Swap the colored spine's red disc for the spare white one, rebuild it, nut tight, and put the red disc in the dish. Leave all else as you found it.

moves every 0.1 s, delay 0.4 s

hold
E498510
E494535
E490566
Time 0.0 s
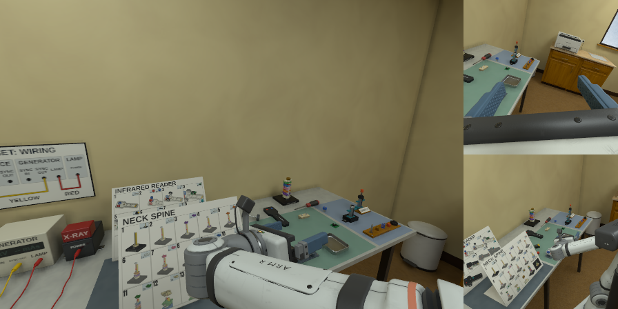C513 R539570338585512552553468421110e553536246 E496513

E486590
E486594
E488575
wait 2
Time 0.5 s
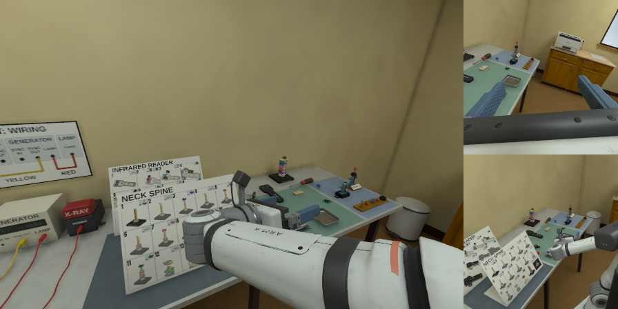C529 R534564339582512555556468424110e552529247 E494528

hold
hold
hold
hold
hold
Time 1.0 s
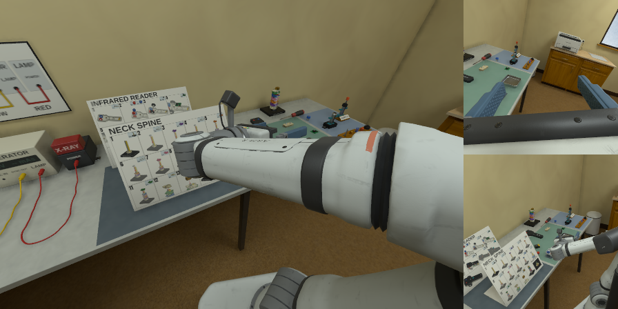C540 R531559341580512558559468426110e551525250 E492540

R500499500
R500496500e500496500
R500491500e500491500
R500487500e500486500
R500483500e500482500
R500479500e500479500
R500475500e501478499
R500472500e501479499
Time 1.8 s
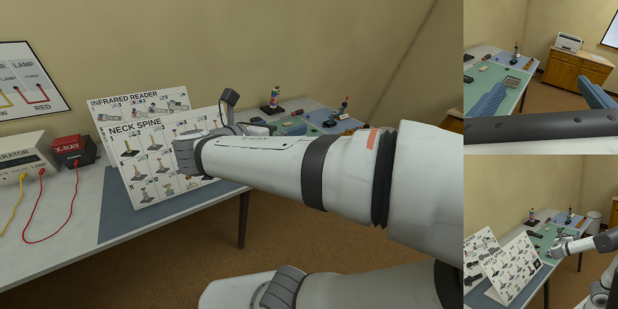C541 R530559341580512558559468426110e551524250 E492540

R500475500e501479499
R500479500e500479500
R500480500e500479500
R500478500e500479500
R500479500e500479500
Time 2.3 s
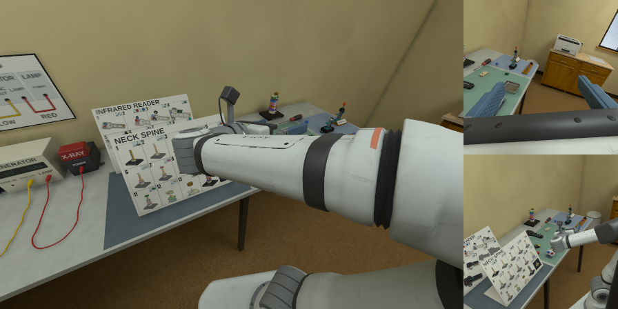C541 R530557341580512558559468426110e552524249 E492540

R500479500e500479500
R500480500e500479500
R500480500e500479500
R500479500e500479500
R500479500e500479500
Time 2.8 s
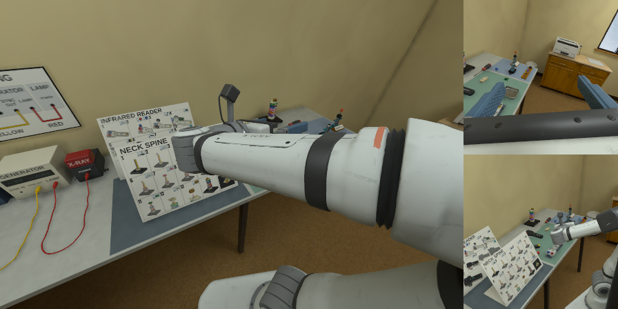C541 R530557341580512558559468426110e552524250 E492540

R500478500e500479500
R500479500e500479500
R500479500e500479500
R500480500e499479500
R500480500e499479500
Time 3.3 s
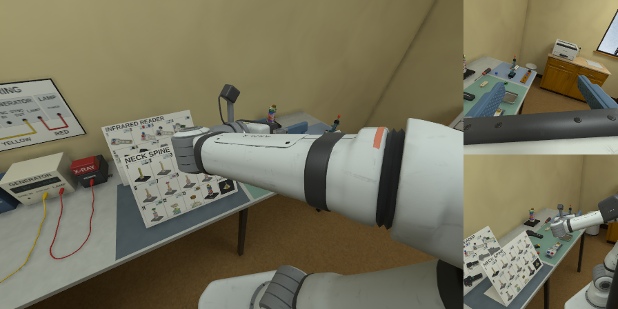C541 R530558341580512558559468426110e552524250 E492540

R500479500e500479500
R500479500e500479500
R500479500e500479500
R500479500e500479500
R500479501e500479500
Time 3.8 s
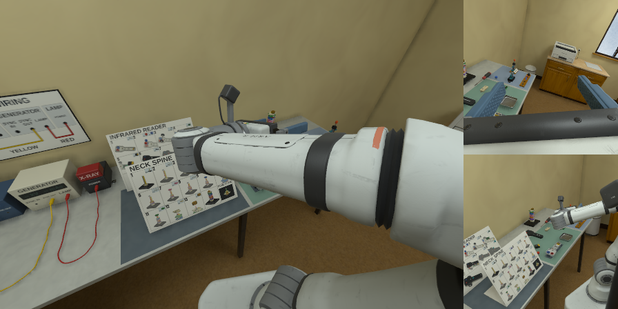C541 R530558341580512558559468426110e552524250 E492540

R500479500e500479500
R500481500e499479500
R500485500e499478501
R500490500e498484501
R500495500e499492500
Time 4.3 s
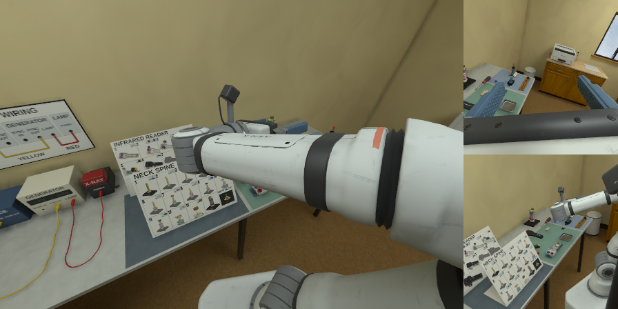C541 R530558341580512558559468426110e552524250 E492540

hold
hold
R499499500
R495499501502499504500
R489500503505497508500
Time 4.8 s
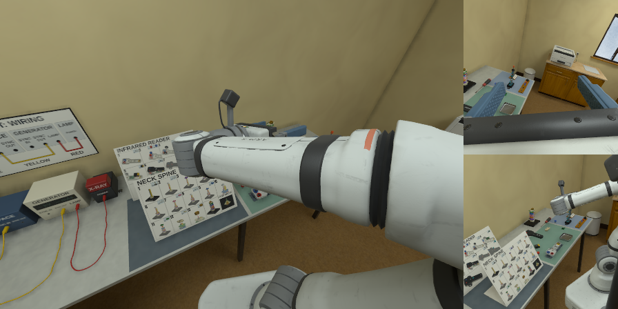C541 R530560341580512558559468426110e551525250 E492540

R479501506509496515500
R471504508512496522500
R467506510513498527500
R468508510513500530460
R470509510513503530460
R472510510512505530460
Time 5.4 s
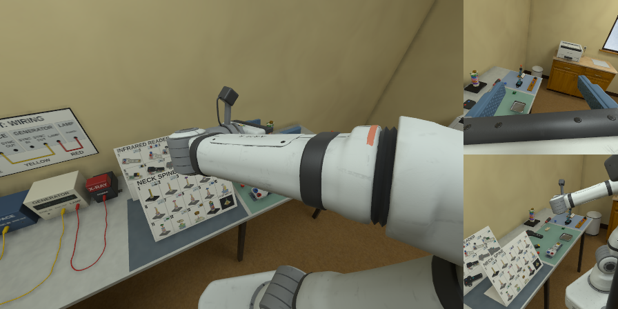C541 R524560342575519563566485426110e551524252 E492540

R473511510511507530460
R474512509511508530460
R475512509510510530460
R477512509509511530464
R478512509509513529500
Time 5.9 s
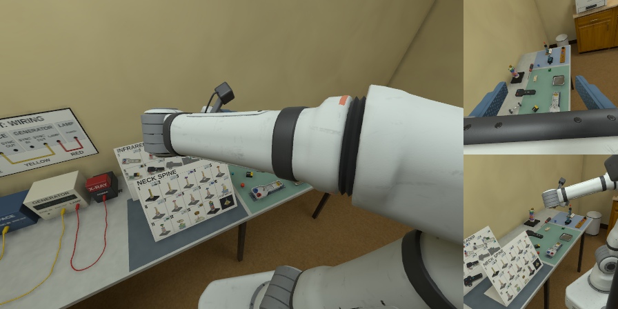C541 R508565347562541567556536425094e545523257 E492540

R478512508508515528500
R478512508507516528500
R479513509507516528500
R481512509507517527500
R481512508506518527500
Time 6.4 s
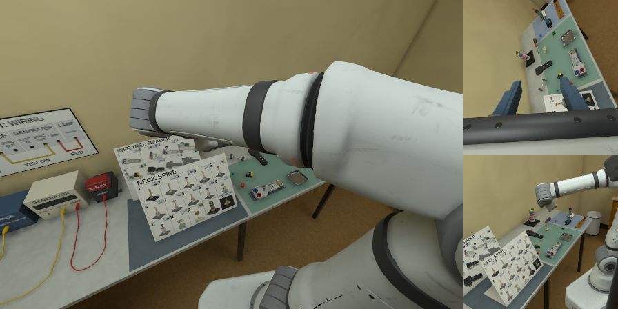C541 R495571352549560564510568428049e539522261 E492540

R480512508505519526500
R481513508504520526500
R481513508503521526500
R481513508503521525500
R481512509502522524500
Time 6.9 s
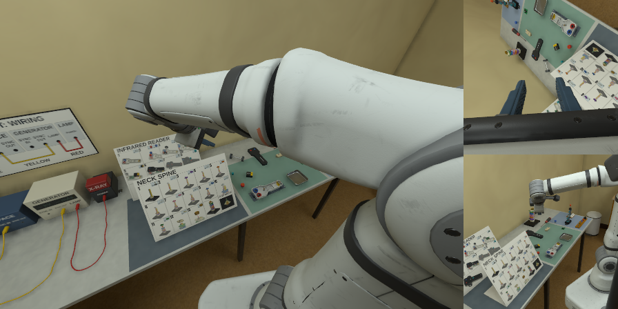C541 R484578356535574558454567442044e534521265 E492540

R482512508502522524500
R482512508501523523500
R483512508500524523500
R482513509500524523500
R482513509499524522500
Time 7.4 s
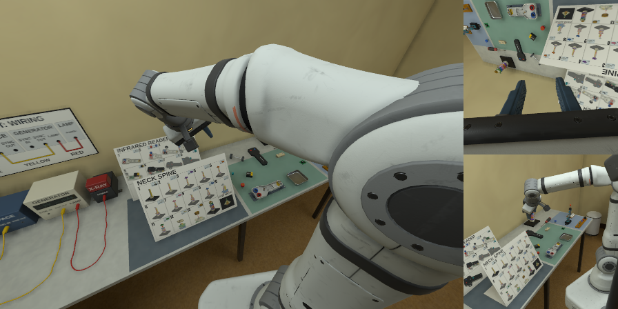C541 R474585360521584550412538473044e529521269 E492540

R483512508498525522500
R482512509498525521500
R482513509497525520500
R483513509496525520500
R483513509496526520500
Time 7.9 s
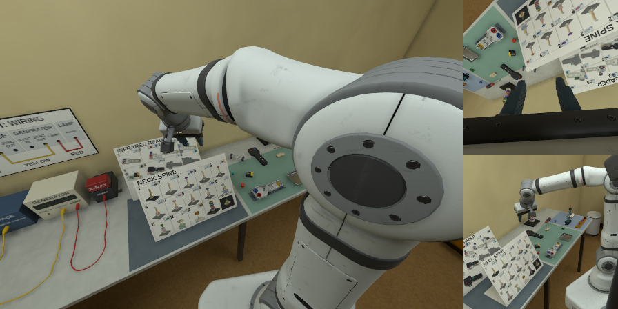C541 R464591365506590543401499516044e524522274 E492540

R482513509496526520500
R482513509495526519500
R482513510494526519500
R482513510493527519500
R482514510493527518500
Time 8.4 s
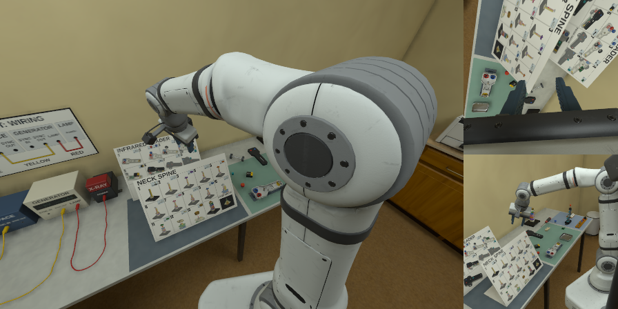C541 R455598369492592538426469560044e520523280 E492540

R482514511492527517500
R482514511492526517500
R481515512492526517500
R480515512491527517500
R479516513490527517500
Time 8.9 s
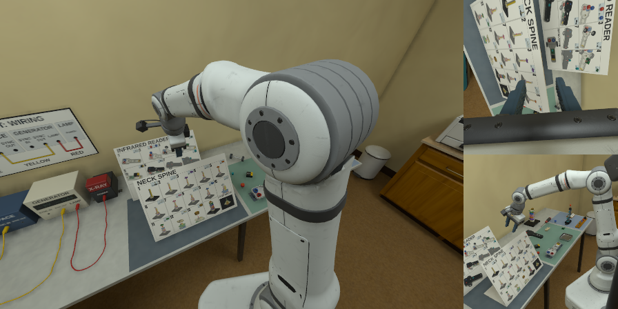C541 R444606375478592533482463591044e514525288 E492540

R479518514490527516500
R479518514490525515500
R479517514491523514500
R484513511493518511500
R489508508496511507500
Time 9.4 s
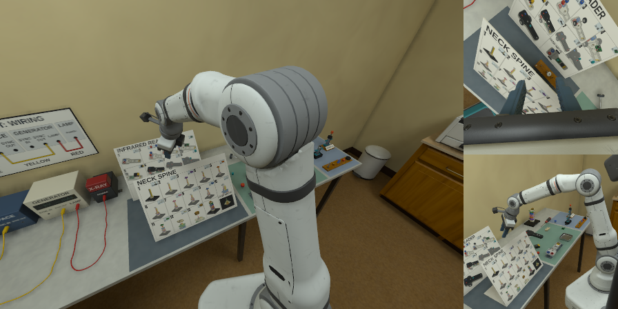C541 R435614381468589531532479592044e508529297 E492540

R495504503498505503500
hold
R500500500
hold
hold
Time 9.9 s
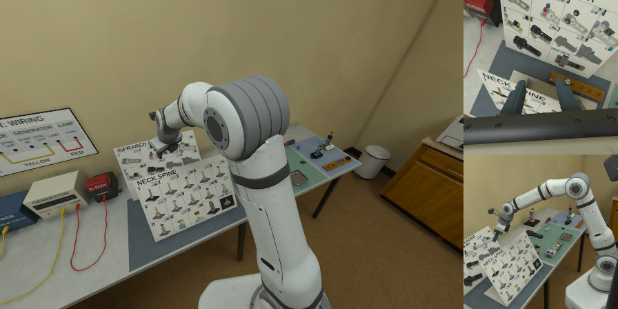C541 R426621387461587531562500578044e503533303 E492540

B500500494
B500500484
B500500469
R501500501 B500500453
B499499438
R501500501 B499499425
R501500500 B499498413
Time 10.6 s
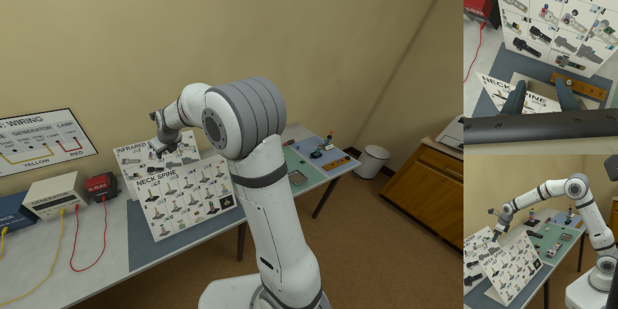C541 R426621387461587531563500578044e503533303 E492540

B500497403
R502500502500501501500 B500497394
B499496387
B499494383
B500491382
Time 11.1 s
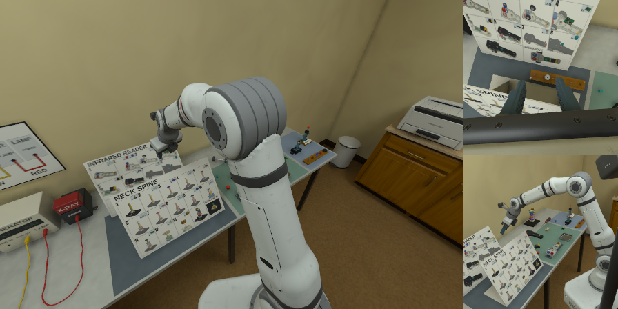C541 R427621387461587531563500578044e504533304 E492540

B500490382
B499489385
B500487393
B500485404
B499484417
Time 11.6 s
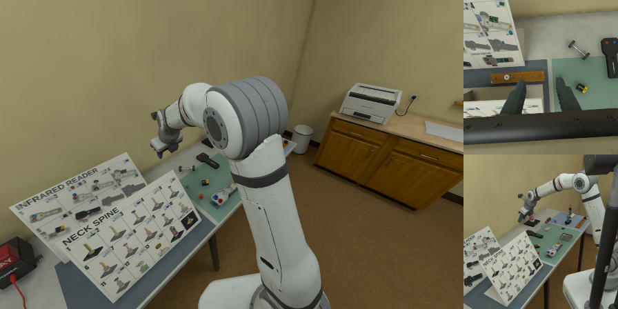C541 R427621387461587531563501577044e503533303 E492540

R499500498 B498483430
R499500498 B499481449
B498480464
B499479477
R499499499 B502478487
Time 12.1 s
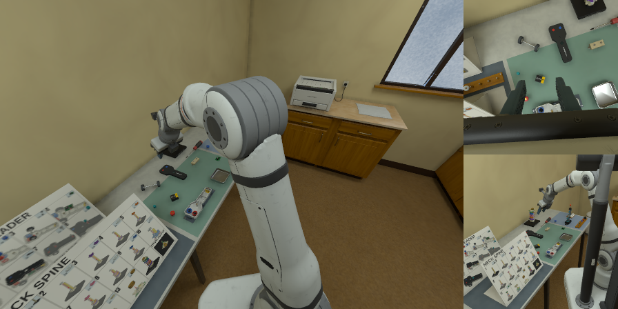C541 R427621387461587531563501577044e504533304 E492540

R499500500500499499500 B506478494
B511478503
R499501500500500500500 B515478511
B519479516
B524479517
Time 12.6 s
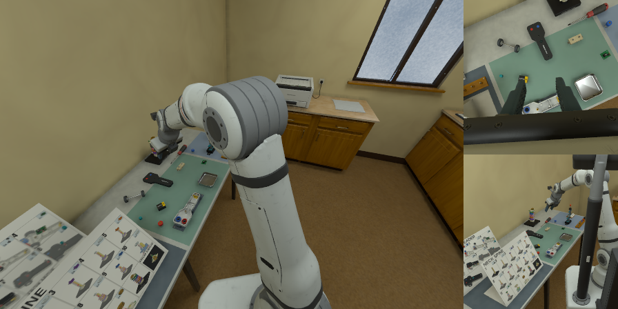C541 R426621387461587531563500577044e503533304 E492540

B528479518
R499500501 B532480518
B535480518
B539481519
B542481519
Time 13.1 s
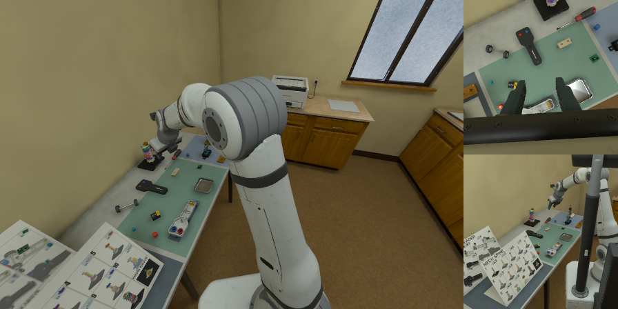C541 R426621387461587531563500578044e503533305 E492540

B545482519
B547483519
B548484520
B550484520
B551485520
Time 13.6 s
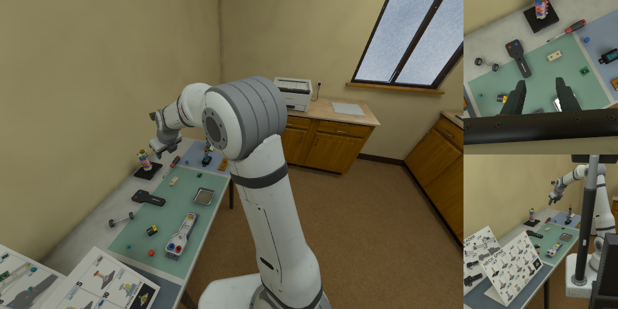C541 R426621387461587531563500578044e502533305 E492540

B552486520
B552487520
B552488521
B551488521
B550489521
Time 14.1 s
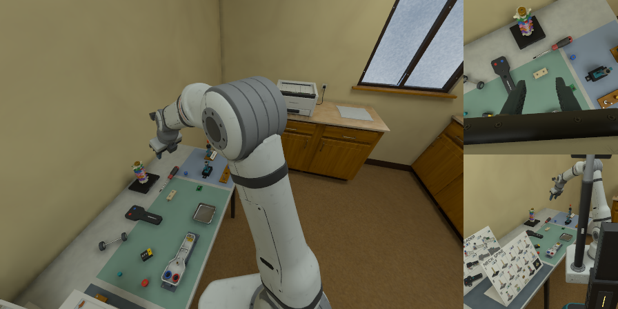C541 R426621387461587531563500578044e502533305 E492540

B548490521
B546491521
B543491521
B541492522
R500500499 B538492522
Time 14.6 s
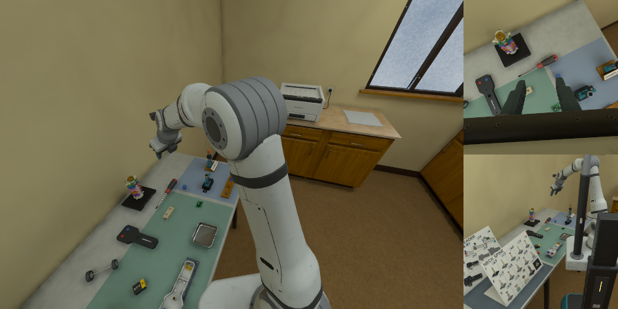C541 R426621387461587531563500578044e503533305 E492540

B534493522
B530493522
B527494522
B522494522
B517494522
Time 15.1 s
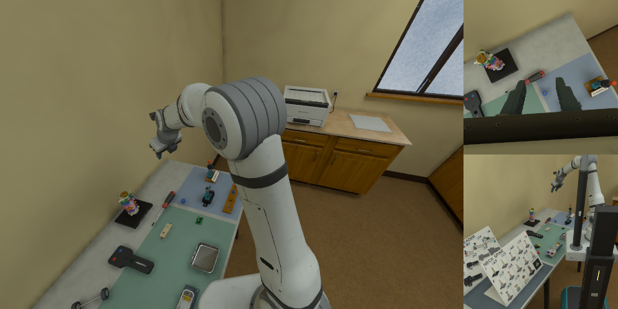C541 R426621387461587531563500578044e503533304 E492540

B513495522
B509495522
hold
hold
hold
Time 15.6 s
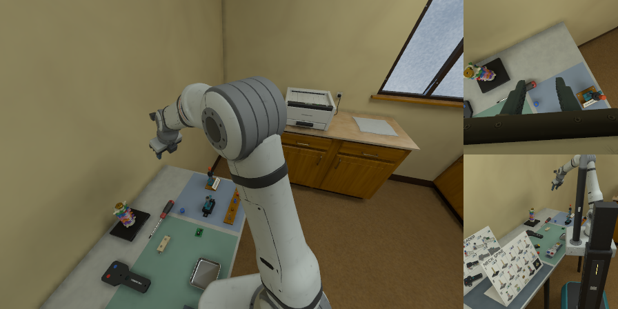C541 R426621387461587531563500578044e503533303 E492540

R501500501
hold
hold
hold
hold
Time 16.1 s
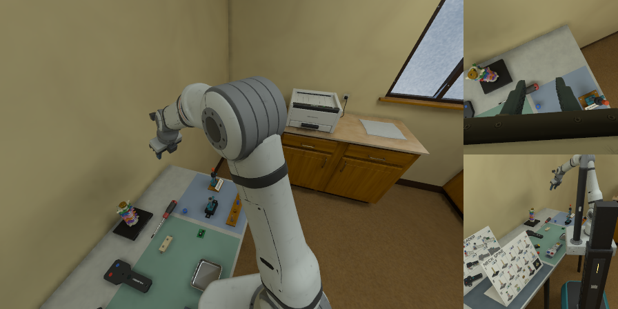C541 R426621387461587531563500578044e503533303 E492540

B500500500
E509501
E532504
E566507
E600511
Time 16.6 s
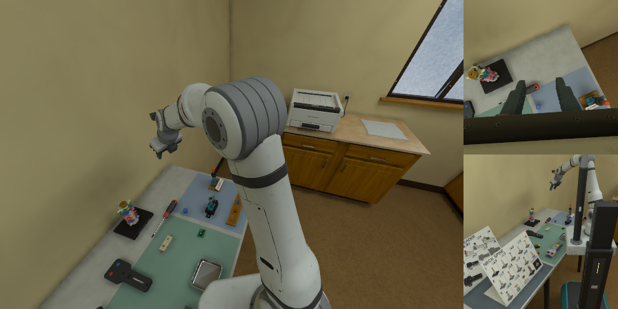C541 R426621387461587531563500578044e503533303 E492540

E626513
E640515
E640514
E626513
E599510
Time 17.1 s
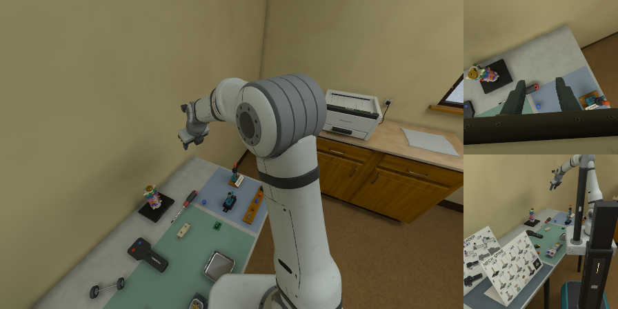C542 R473620401471587541582500557044e524532299 E508542

E562507
hold
hold
hold
hold
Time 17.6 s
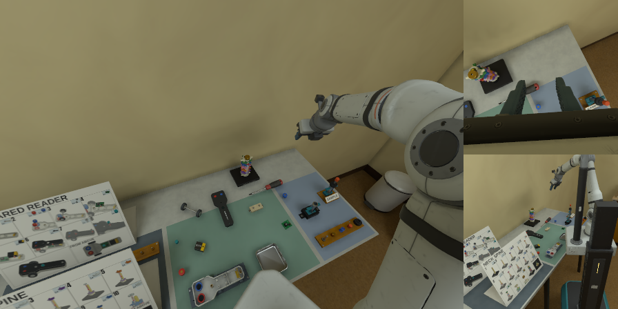C546 R585619381502587550600500495044e563530269 E546546

hold
hold
R498493501500498499500
R494486503500495497500
R480485508498488495500
R467491514495481494500
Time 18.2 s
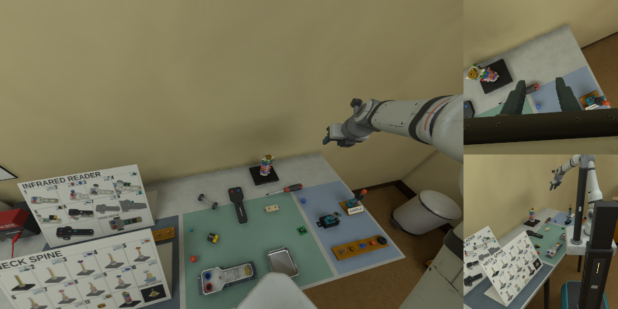C547 R596618375506587550599500488044e565530265 E550546

R456503518491475493500
R452514520489472493500
R451522519488471493500
R452526519487471493500
R455530517487472493500
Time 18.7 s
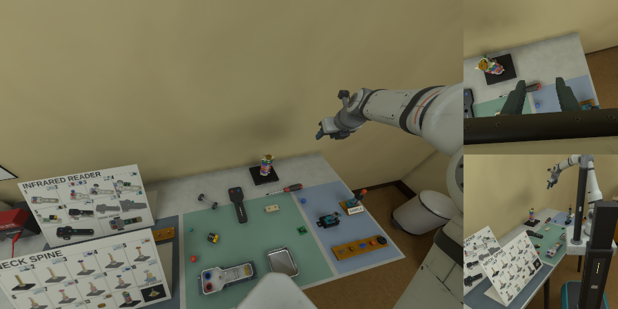C547 R583614380501589545599491514044e562531269 E550546

R457533517487473494500
R459536515488474494500
R462539514488475495500
R468541512489478495500
R475541510490482496500
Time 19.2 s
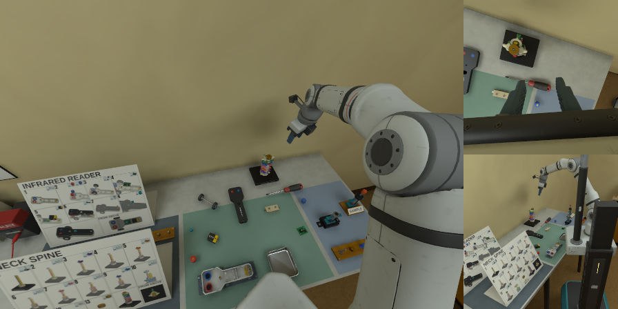C547 R559628389496598522576489564044e555544288 E550546

R484533505493488498500
R492522501495493499500
R499510500
R500503500
hold
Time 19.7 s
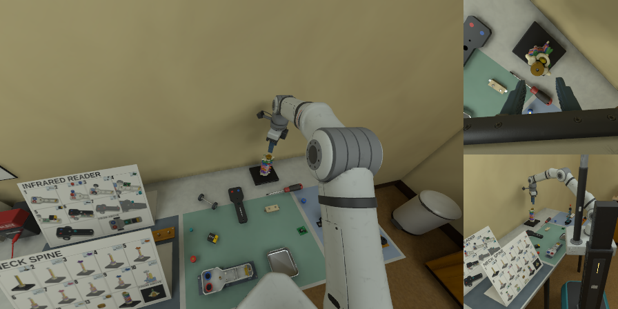C547 R543649394500600502547499588044e548563304 E550546

hold
hold
hold
R500504499500503500493
R501510498500506500500
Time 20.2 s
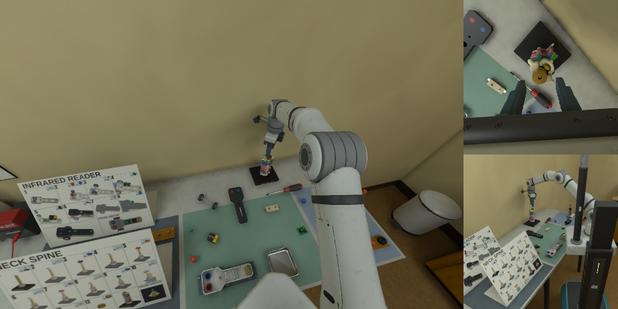C547 R543651395500600500545500589044e547565306 E550546

R501518497500509500500
R501522497500510500500
R501519499
R500513500500502500500
R500507500
hold
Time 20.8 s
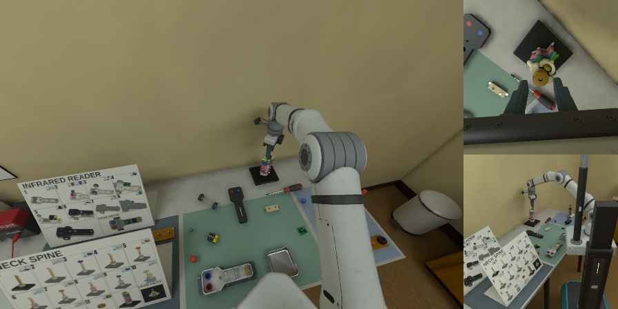C547 R543656394500600500554500584037e547567307 E550546

hold
R500499500500500500485
hold
hold
hold
